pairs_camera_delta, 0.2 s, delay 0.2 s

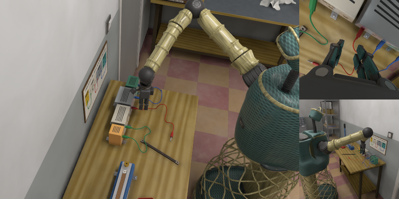R -36 28 1925, -8 69 72, -2 -72 69, 39. Camera 1518, 8 -69 -72

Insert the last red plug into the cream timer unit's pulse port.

position x=+92 y=+48 z=-39 rotation rx=+3.4 ry=-26.4 rz=-28.0 grip=+5
